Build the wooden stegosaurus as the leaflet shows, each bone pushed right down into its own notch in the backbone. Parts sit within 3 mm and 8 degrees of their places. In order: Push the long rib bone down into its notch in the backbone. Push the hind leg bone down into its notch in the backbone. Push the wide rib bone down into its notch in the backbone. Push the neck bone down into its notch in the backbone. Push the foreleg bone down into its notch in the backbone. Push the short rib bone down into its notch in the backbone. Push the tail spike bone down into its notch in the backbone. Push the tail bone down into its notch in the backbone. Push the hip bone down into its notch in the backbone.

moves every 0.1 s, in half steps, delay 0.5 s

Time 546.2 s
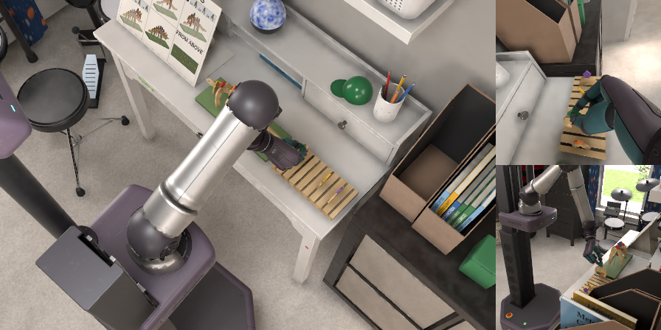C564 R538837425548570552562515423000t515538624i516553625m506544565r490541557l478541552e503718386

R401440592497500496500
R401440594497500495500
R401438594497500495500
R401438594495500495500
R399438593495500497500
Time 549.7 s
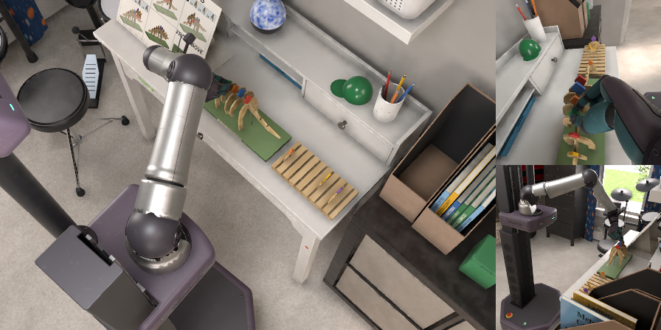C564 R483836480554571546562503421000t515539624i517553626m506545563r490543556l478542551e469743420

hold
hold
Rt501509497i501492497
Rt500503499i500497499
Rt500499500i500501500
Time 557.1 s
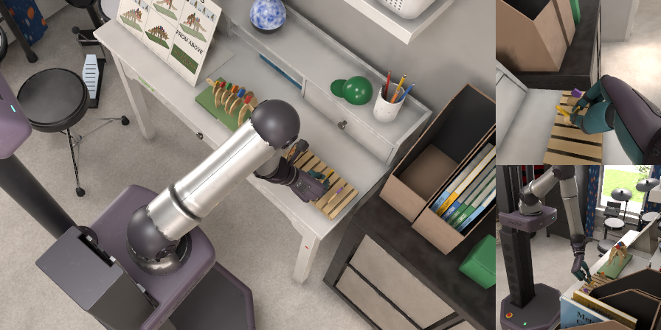C564 R555850407547572552562516423000t515539624i516554626m507544565r490541558l478541553e514726380

R449464548497502496500
R426464569494502493500r500501499
R411464584492504491500e447492558
R404464590490504490500
R401462592490504490500
R401462592490504492500
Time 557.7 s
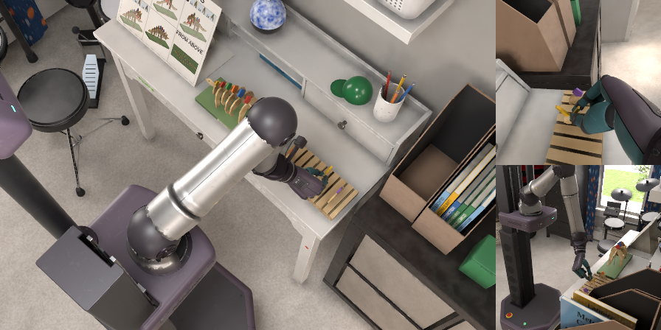C564 R551847410547571552562515423000t515539624i516554626m507545563r490542557l478542551e511723381

R401462592490504492500
R403466592492504491500
R404472590492502491500
R413484582
R428504566
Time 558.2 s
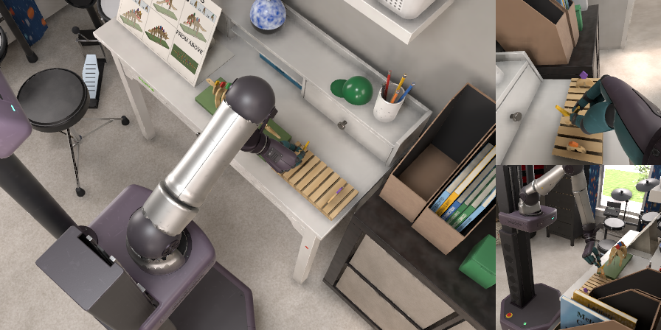C564 R533839428553571546561506421000t515539624i516554626m507545563r490543556l478542551e499722394

R452520545
R474532524
R489530508
R496520501
hold
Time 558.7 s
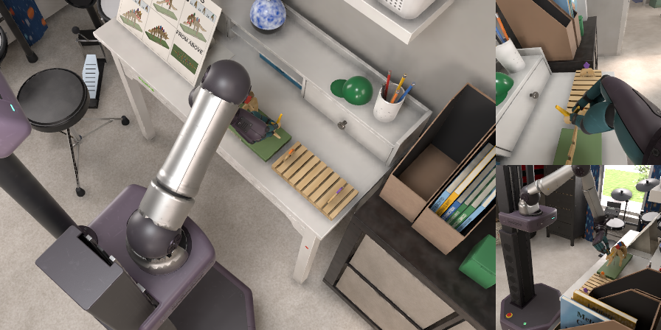C564 R515834446557571541559499420000t515539624i516554626m507545563r490543556l478542551e488726405

hold
hold
R501506496
R503514495
R503518495
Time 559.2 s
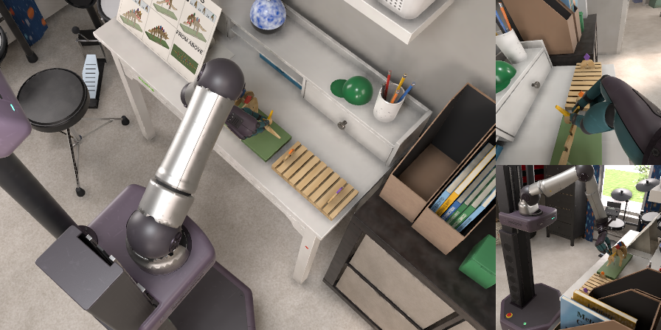C564 R511840449557571541559499420000t515539624i516554626m507545563r490543556l478542551e487731409

R502518498
R500516498
R500514498
R499514496
R500514498
R500514498
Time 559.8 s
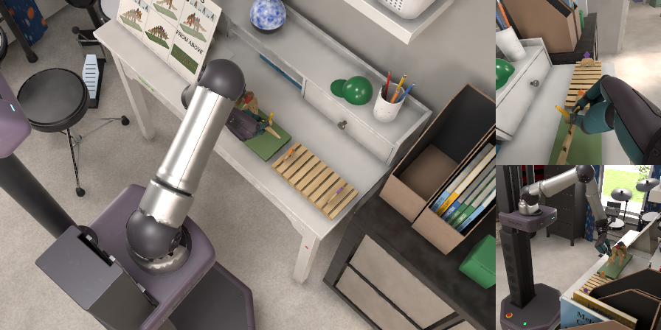C564 R512842449557571541560499420000t515539624i516554626m507545563r490543556l478542551e487733410

R500512498
R502508498
hold
hold
hold
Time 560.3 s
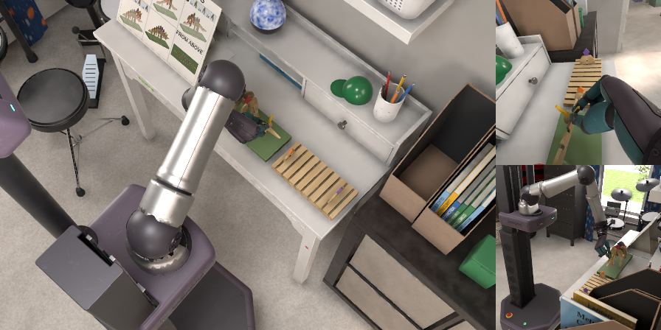C564 R512845449557571541560499420000t515539624i516554626m507545563r490543556l478542551e487736411

hold
R500500498t502508497i502490496
Rt501503499i501497499
Rt500499500i500501500
Rt499497500i499503500
Rt500495500i499505500
Rt500493500i499508499m500498503r500500503l500498504
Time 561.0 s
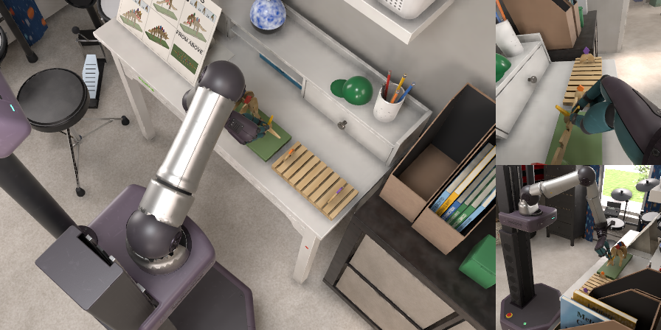C564 R512847449557571541560499420000t515539624i516554626m507545563r490543556l478542551e487737411

Rt500492500i499506499m500498505r500499504l500499503
Rt500491501i500503500m500499508r500498507l501498506
R499496496t499491501r500499504l501500503
R492482491i500499500r500500504l500500503
R487464484t499492502m499500502r500500502l500500502
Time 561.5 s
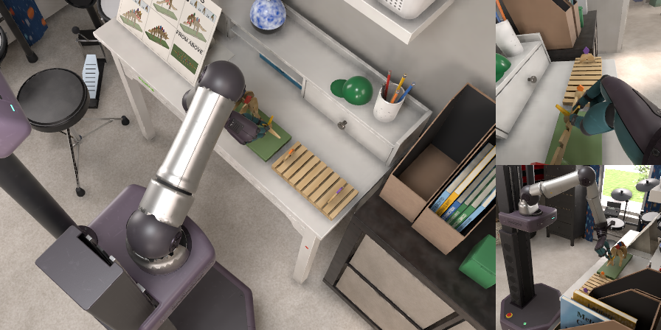C564 R512847449557571541560499420000t515537624i516557626m507545563r490543556l478542551e487737411

R484440481m499500502r500500502
R491426477502500502500t500504500m500500502r500500502
R510438467505500505500t501506500m500500502r500500502l500500501
R531464453508498509500t501506499r500499501e532450448
R557502431511496512500r500499501
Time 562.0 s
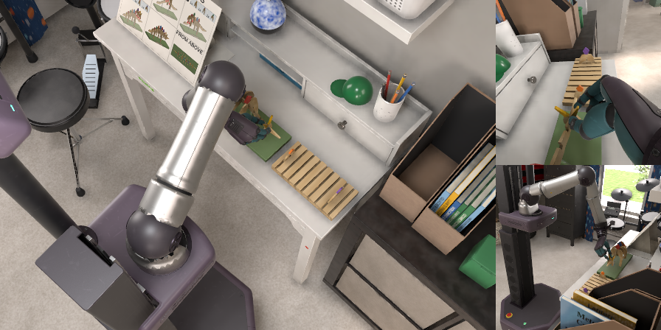C564 R511845449557571542560499420009t515529624i516561625m507544571r490541563l478540557e486735411

R574532413513494514500t500502500l501499501
R581554407515494513500
R576564415513496512500
R559566443508498509500
R541560471
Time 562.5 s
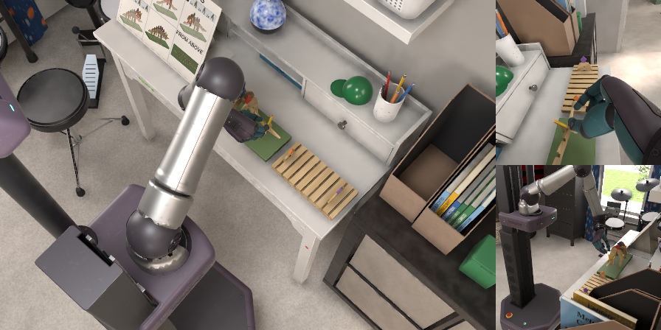C564 R512835443555571544560503420006t515532624i515561625m506543574r490541566l478540559e490724402

R521540492
R510520498
hold
hold
hold
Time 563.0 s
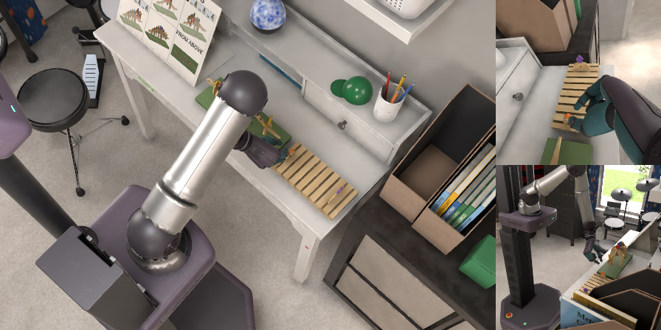C564 R526846428547571552562515423004t515533625i515561625m506543574r490540566l479539560e501727396

hold
R506512507
R512524516
R515532523502498502500
R517532523
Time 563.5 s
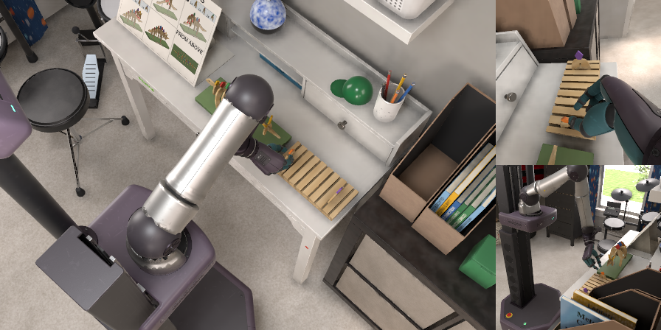C564 R528850427547571552562515423004t515533625i515561625m506543574r490540566l479539560e502729397

R514528519
R511522514
R506514509
hold
hold
hold
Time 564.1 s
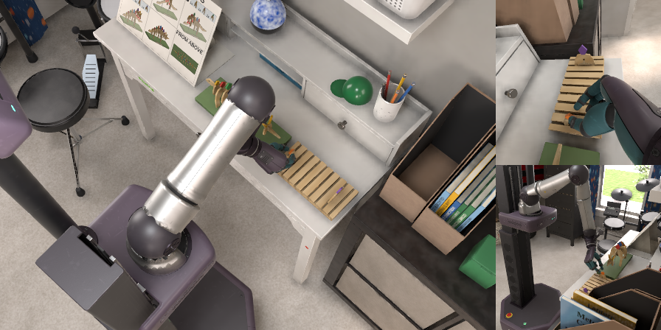C564 R531855431546571552562516423004t515533625i515561625m506543574r490540566l479539560e503734399

Rt500505500i501496500
hold
Rt500505500i501496500
Rt500505500i500496500
Rt500500499i500496500
Rt500500499i500496500
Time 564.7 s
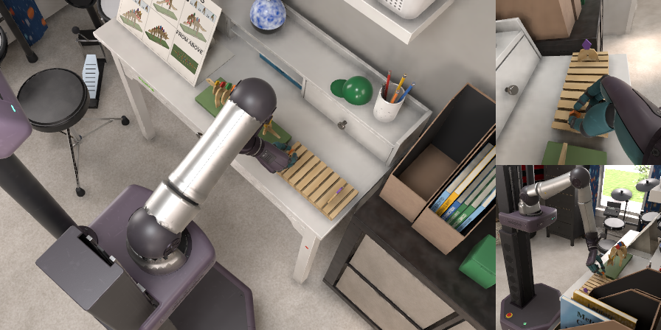C564 R532857433546571553562516423004t515533625i516561625m506543574r490540566l479539560e503736400

R502498498i500496500
R502488498t500508499i500497499r500500499
R503476495t501513497i501493497m500500498r500500497l500500498
R505456493t501516495i502490495m500500497l501500497
R506442491t501513496m500500497r500500497
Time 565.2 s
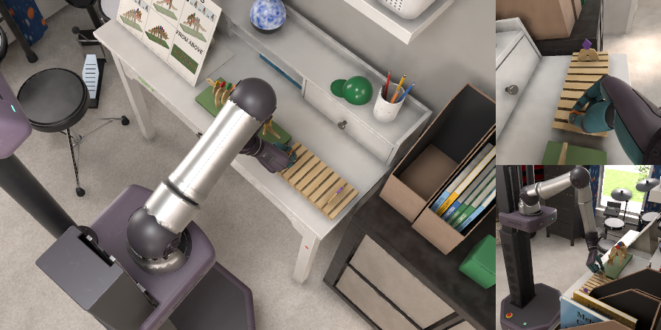C564 R532857433546571553562516424000t515537625i516555626m506543574r490540566l479539560e503736400

R506432491i502487495m500500497r500500497l501501497
R506434491t501511497m500500497
R505452493i502488496m500500497r500500497l500500498
R503474495m500500497r500500497l500500498
hold
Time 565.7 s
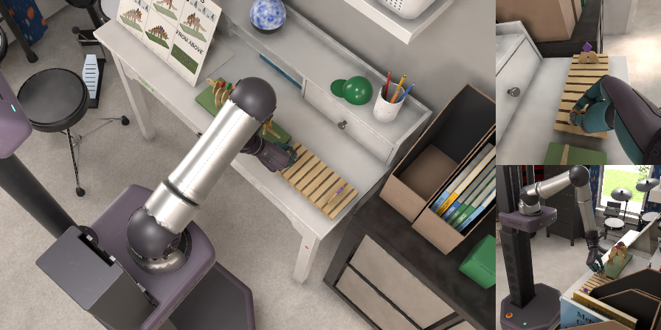C564 R532853432546571553562516424000t515541624i516555626m506543572r490540564l479539558e503731397

Rt502511496i503487495m500500497r499501497l500501498
hold
hold
R491478506m500501498r500501499l500501498
R481456516500500498500
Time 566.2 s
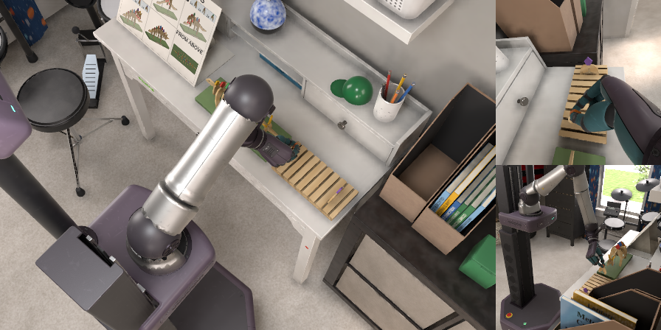C564 R533843431546571553562516424000t515540625i516555626m506544567r491540560l479539554e501723393

R459432539497498496500
R439418558495496495500i500488495m500501499r500501499e457460501
R425410571494496493500e450462506
R418408576492496493500e449468509
R419420574494496493500
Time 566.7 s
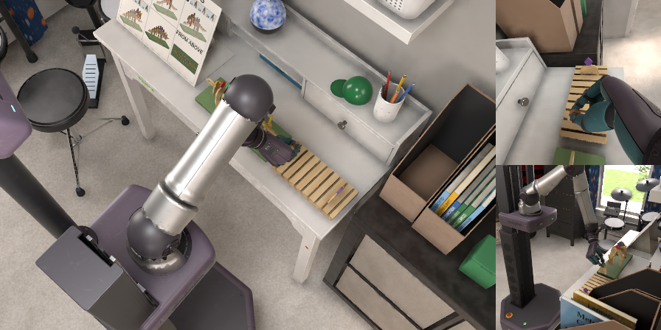C564 R533842432546571553562516423000t515540625i518555626m506544564r490541557l478541552e500721392

R423440571494496493500
R437484560495496495500
R450526545497496495500
R469562527497498496500
R484578513
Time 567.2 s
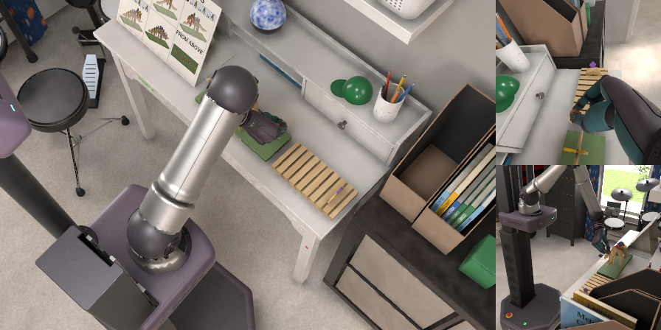C564 R520825444548571551565511424000t515540625i516555625m506545563r490542556l478541551e490714393

R495572503
R500558498
R499534496
hold
hold
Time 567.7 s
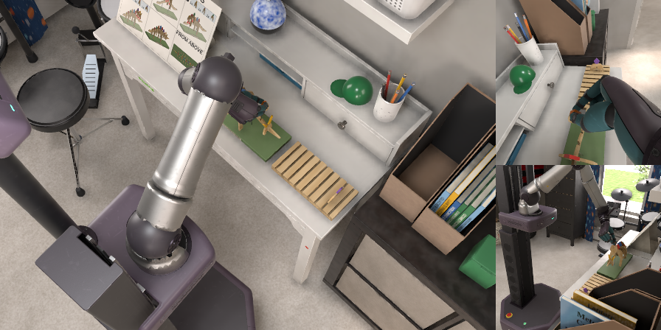C564 R509826455549571550567506426000t515540625i516555625m506545563r490542556l478541551e486721403

hold
hold
R502506498503500504500
R503514495505500505500
R503520495
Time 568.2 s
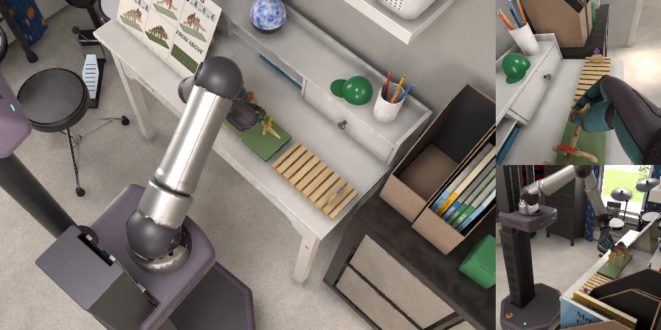C564 R509836456550571550567506426000t515540625i516555625m506545563r490542556l478541551e486727406

R501520496
R500516498
R500514498
R500514498
R500514498
R500516498
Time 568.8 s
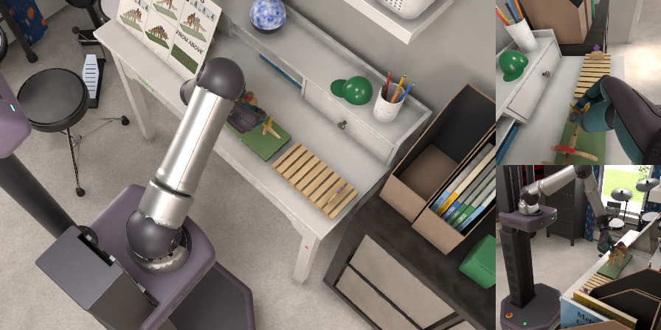C564 R509838455548571551566509426000t515540625i516555625m506545563r490542556l478541551e487728407

R502516498
hold
hold
hold
hold
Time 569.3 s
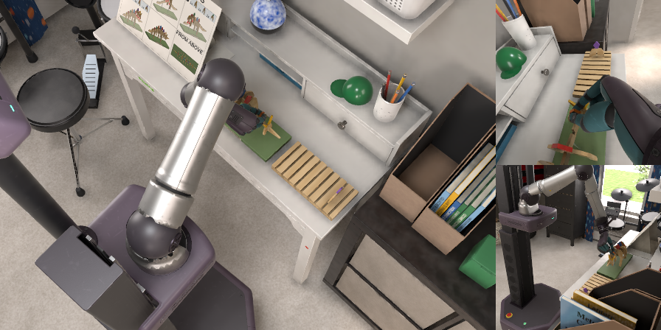C564 R509841456548571551567509426000t515540625i516554625m506545563r490542556l478541551e487731408

R500498498
R500494498
R498494500500504500500
R496494501500510500500
R496496503500514500500
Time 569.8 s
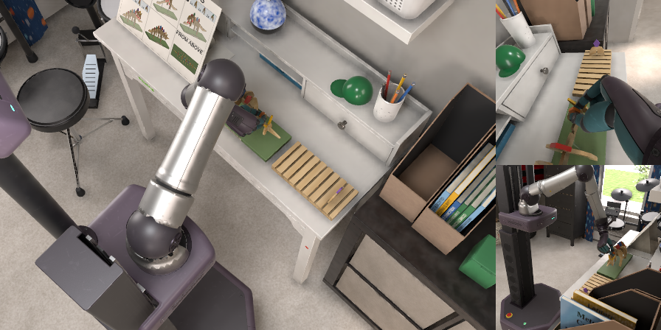C564 R509843456548571551567509426000t516539625i516554625m506545563r490542556l478541551e487731409

R496496503500514500500
R496498501500510500500
hold
hold
hold
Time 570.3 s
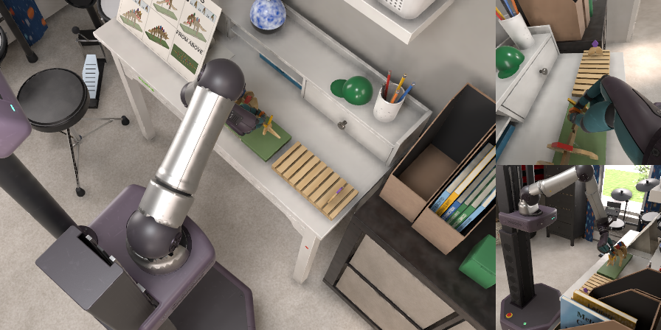C564 R509842456550571549563508423000t515539625i516554625m506545563r490542556l478541551e487732409

R502498498502498500500
R504500497502494500500
R504502497
R503506495
R502506498
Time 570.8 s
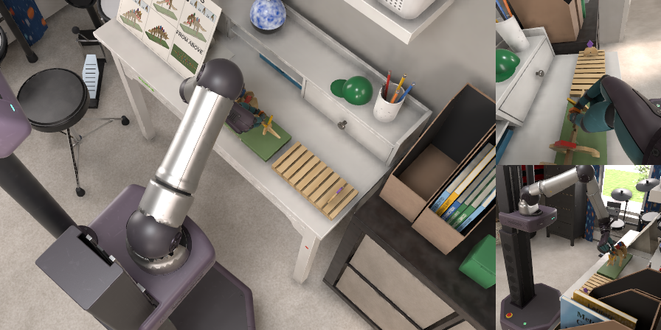C564 R508842456552571547560508420000t515539625i516554625m506545563r490542556l478541551e486733410

R502508498
hold
R500502498
hold
hold
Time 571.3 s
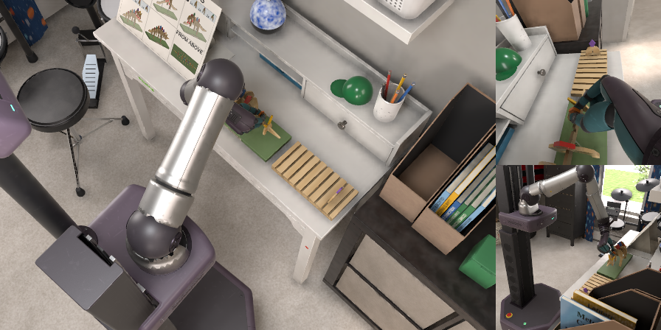C564 R509843456551571549562509422000t515539625i516554625m506545563r490542556l478541551e486733410

Rt501506498i501494498
Rt499500500i500499500
R500500498t500498500i500502500
Rt500495500i500504500
Rt499492500i499505499m500500502r500499502l500499501
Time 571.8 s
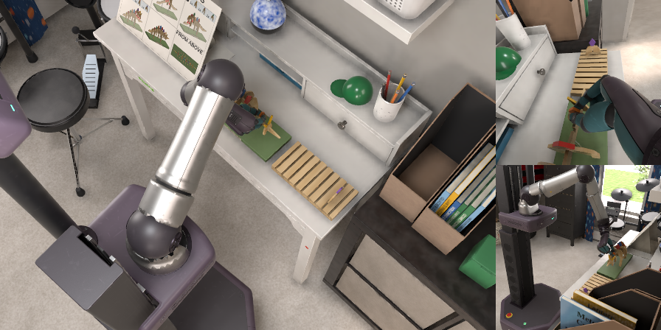C564 R509843456551571549562509422000t516540625i516554625m506545563r490542556l478541551e486733410

Rt499492500i499506500m500498506r500497503l500498505
Rt498492500i499503500m500499504r500499506
Rt497492501m500499507
R499498496t497494500m500500505r500500503
R499496496m500500505r500500502l501500502
